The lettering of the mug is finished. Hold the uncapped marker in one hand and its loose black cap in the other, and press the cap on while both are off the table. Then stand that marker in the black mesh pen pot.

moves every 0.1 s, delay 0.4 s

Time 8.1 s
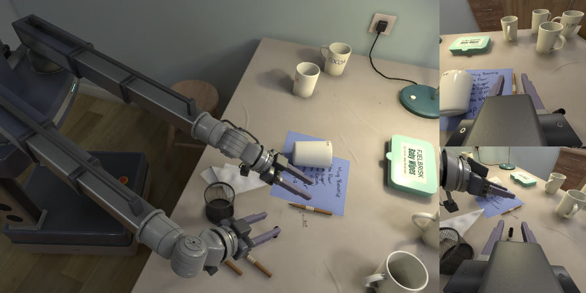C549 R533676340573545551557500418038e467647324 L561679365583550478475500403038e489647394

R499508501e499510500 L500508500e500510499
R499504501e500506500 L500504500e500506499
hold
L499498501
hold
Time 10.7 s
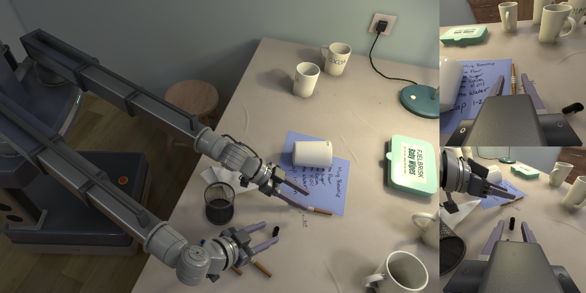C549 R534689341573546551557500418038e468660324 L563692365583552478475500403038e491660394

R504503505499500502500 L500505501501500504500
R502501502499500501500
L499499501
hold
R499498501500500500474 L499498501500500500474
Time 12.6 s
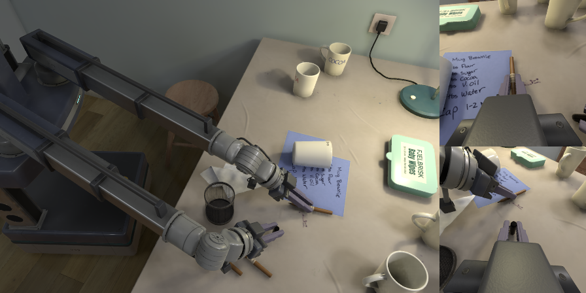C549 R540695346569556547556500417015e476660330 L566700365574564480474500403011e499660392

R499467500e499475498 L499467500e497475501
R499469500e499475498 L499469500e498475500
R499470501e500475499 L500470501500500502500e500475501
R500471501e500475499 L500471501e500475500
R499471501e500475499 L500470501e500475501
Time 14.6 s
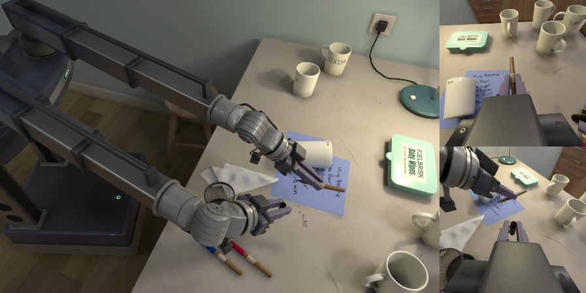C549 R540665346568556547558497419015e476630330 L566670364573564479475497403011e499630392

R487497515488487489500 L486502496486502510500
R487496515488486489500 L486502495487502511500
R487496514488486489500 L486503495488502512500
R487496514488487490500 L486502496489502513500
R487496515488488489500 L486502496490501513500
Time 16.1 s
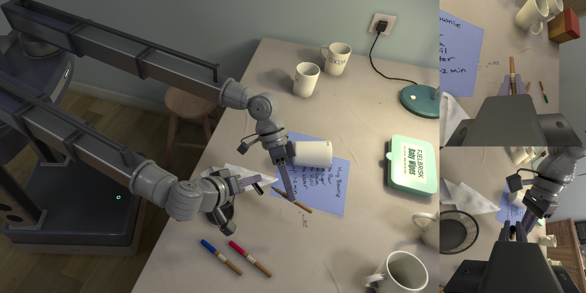C549 R523663365563553557570430488012e463630342 L547676357531573439492438422011e506630408

L496499500
R500499501
hold
hold
hold
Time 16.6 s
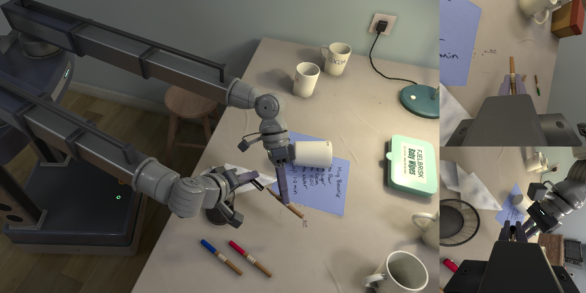C549 R523665367559555559562422511012e464630344 L543677356518575436502435424011e510630408

hold
hold
R499498502
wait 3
R500499505499496500500
R502500508499493500500
R504501506498494500500
R505502501498496501500
R505503498498498501500
R507504496497498501500
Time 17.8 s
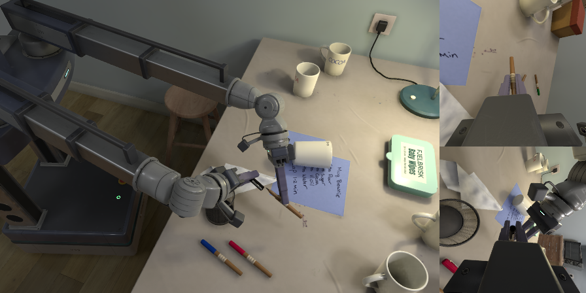C549 R523665368558556559562422512012e465630344 L543677355518575436502435424011e510630408

R507504496497498501500
R506504497497498501500
R504503498498498501500
R503501499498499501500
R501501501498499501500
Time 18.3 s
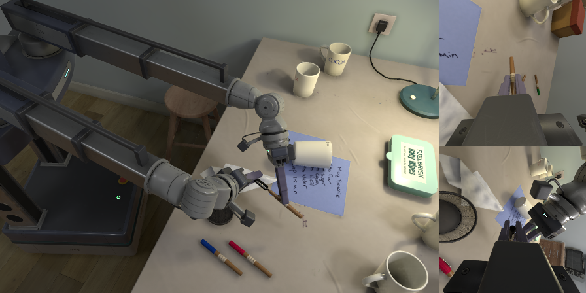C549 R525667368553558561562424519012e470630343 L543677355518575436502435424011e510630408

R500502503
R500501502497501499500
R501500501496503497500
R501500500
hold
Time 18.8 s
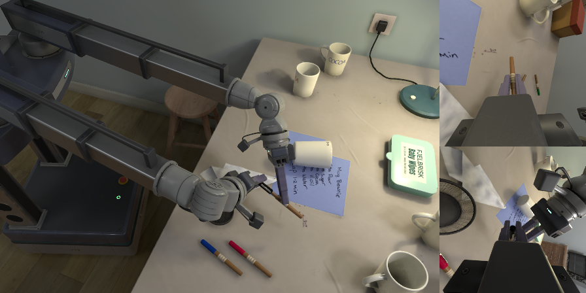C549 R528669367550562561563426523012e474630342 L543677355518575436502435424011e510630408

hold
hold
R499498501
hold
hold
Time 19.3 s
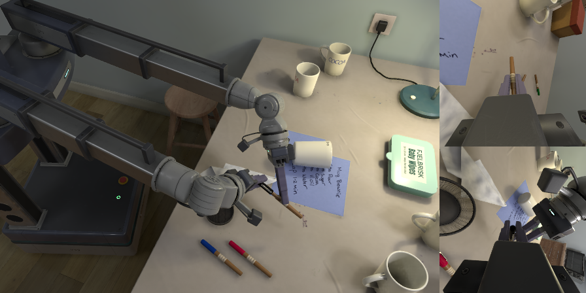C549 R528670367553563557562425525012e473630344 L543677355518575436502435424011e510630408

R502501499498500499500
R505503498496500499500
R506504497496500500500
R506503497497499501500
R507501496497499500500
R508500496497500499500
R508499496
R509498494498501498500
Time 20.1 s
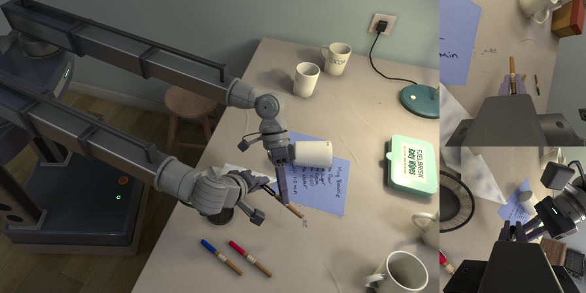C549 R530671366553565554562426528012e475630344 L543677355518575436502435424011e510630408

R510498493498501498500
R510499493498501498500
R509499494
R507499496
R501498500
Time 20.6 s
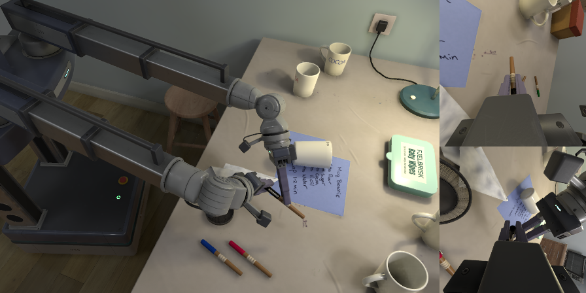C549 R533672365552566553561427531012e478630343 L544677355519575436502435424011e510630407

R496498503500501500500
R494498505501501501500
R494498505502500501500
R495498505
R496498504
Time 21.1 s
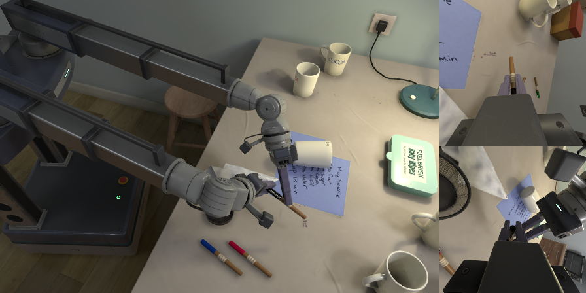C549 R533672364553567553561427532012e478630343 L545677355520575437502435424011e510630407

hold
hold
L501498500500500500525
hold
hold
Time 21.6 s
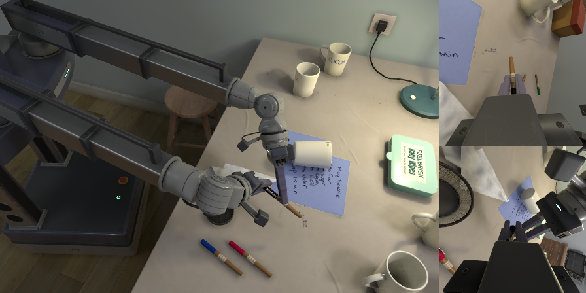C549 R531672365553567553562427530012e476630344 L542677356518575436502435424011e509630408

hold
hold
R499498501500500500500
L500497501499500500500
L504494504497500499500
L510489509494500498500
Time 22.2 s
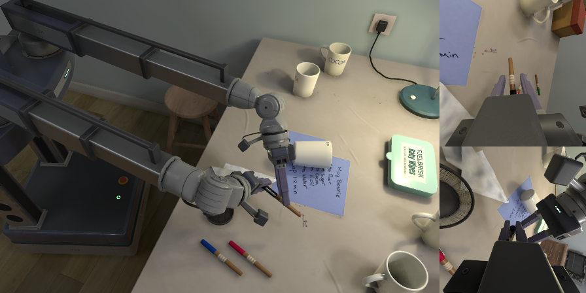C549 R531672366552566554562427530012e476630344 L543677356518575437502435424036e510630408

R497497500502502501500 L513486514492500497500
R494495500504504501500 L513485519491499498500
R491492500507507502500 L507487522493500498500
R489490500509509502500 L501491525
R486487499512512503500 L497495522498500499500
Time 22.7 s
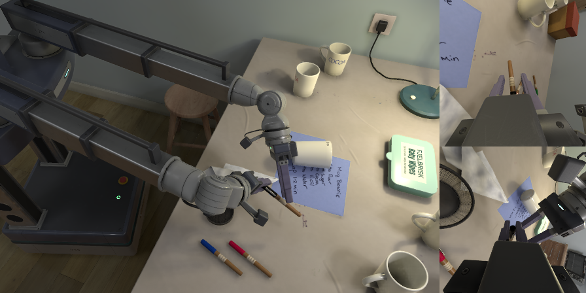C549 R531672366552566554562427530012e476630344 L545675357519572433501432427036e511630410

R484485498514513503500 L495497517
R483482497516513503500 L497498510
R483481498517513502500
R483481498517513502500
R483481499517512502500
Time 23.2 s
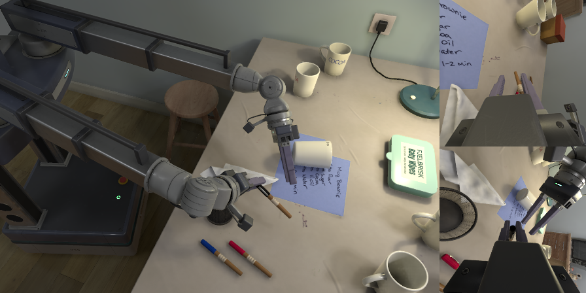C549 R526668365558560555568427509012e470630343 L547671367521566427500426433036e512630423

R484480498517512502500
R483480498518512502500
R483479498518511502500
R483479498518510502500
R483480498518510502500
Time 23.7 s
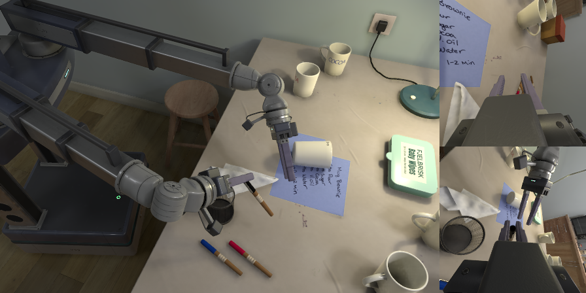C549 R518660364567547557569432474012e456630342 L547671369521566427500426433036e511630425

R482480498519510503500
R482480498519509503500
R482481497519509503500
R482482498519509503500
R482484498519509504500
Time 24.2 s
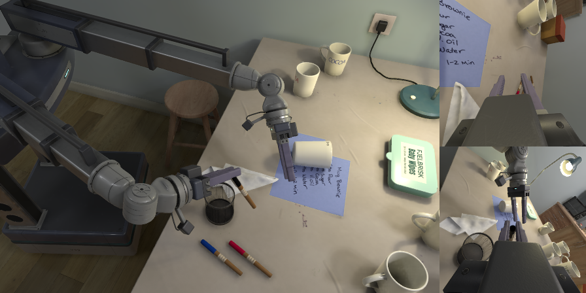C549 R510651362576533556564448443012e443630342 L547671369521566427500426433036e511630425

R481486498518508505500
R481489498518508506500
R483493499515507506500
R486497499512506506500
R491499499507503504500
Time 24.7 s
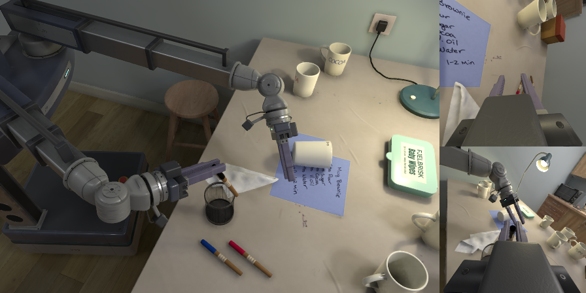C549 R501643360583521552556474421012e431630344 L547671369521566427500426433036e511630425

R494500500504502503500
hold
R499499501
R500499501500500500500
hold
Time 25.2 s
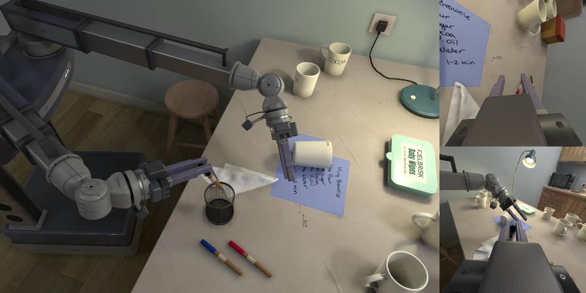C549 R495641359586518548549496413012e422630346 L547671369521566427500426433036e511630425

hold
R499498501
R501503502499500502500
R505512503497500505500
R511522505495500509500
R516530507493500513500
R518535509491500515500
R518536511491500516500
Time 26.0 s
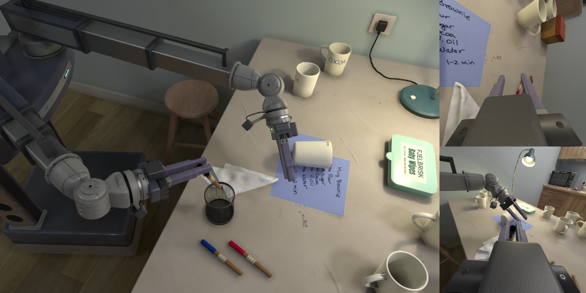C549 R494642359586519547549498413012e422630346 L547671369521566427500426433036e511630425

R518536511491500516500
R518535512491500517500
R517531511491500515500
R514525509493500513500
R510518506494500510500
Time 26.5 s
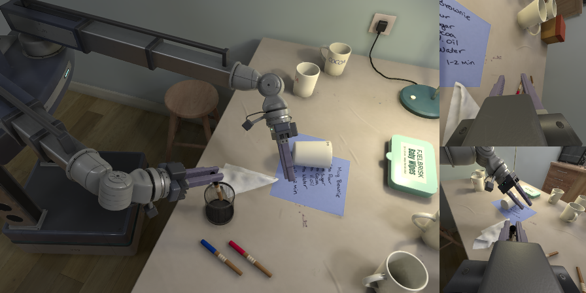C549 R502656363580541544549498413012e432630350 L547671369521566427500426433036e511630425

R507511504496500506500
R503505503498500503500
hold
hold
R499499501500500500500
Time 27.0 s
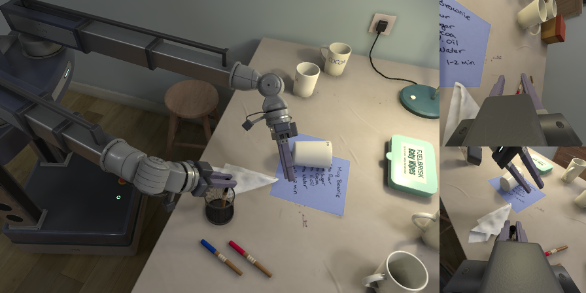C549 R510670367567564537550499413012e446630356 L547671369521566427500426433036e511630425

hold
R500499501500500500518
hold
hold
hold
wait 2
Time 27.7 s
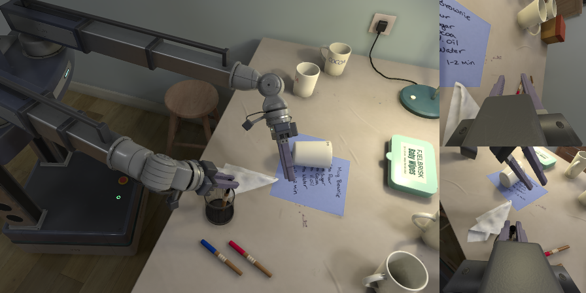C549 R511672368565567536550499413012e448630358 L547671369521566427500426433036e511630425

R499497500500500499525
R496493499501500497500
R492487497503500494540
R486481493505500491532
R482475491507500488500
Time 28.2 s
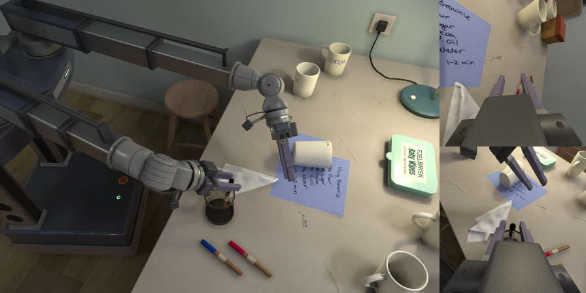C549 R511672368565567536550499413030e448630358 L547671369521566427500426433036e511630425

R480476490506500489500
R482479491505500491500
R485484493504500493500
R489488496503500495500
R494493498
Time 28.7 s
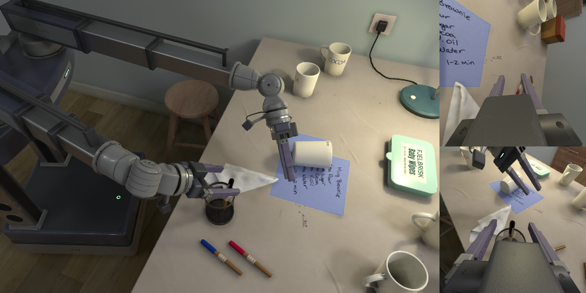C549 R506666365572557540549498413075e440630354 L547671369521566427500426433036e511630425

hold
hold
hold
hold
hold
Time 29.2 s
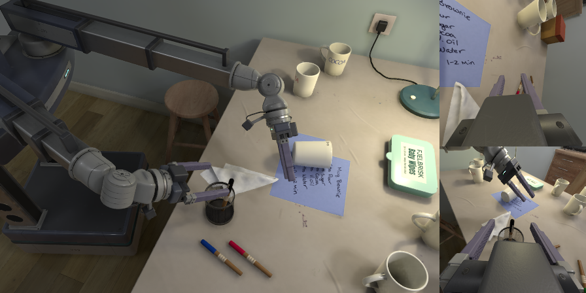C549 R500659362577547543549499413080e431630350 L547671369521566427500426433036e511630425

hold
hold
hold
hold
hold
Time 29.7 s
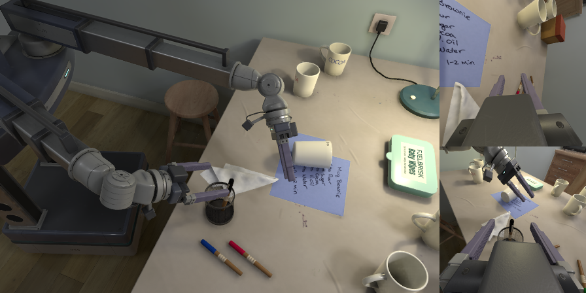C549 R500659361577547543549499413080e431630350 L547671369521566427500426433036e511630425

hold
hold
hold
hold
hold
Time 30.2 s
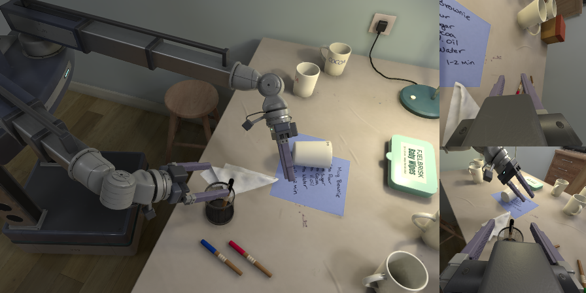C549 R500659361577547543549499413080e431630350 L547671369521566427500426433036e511630425

done
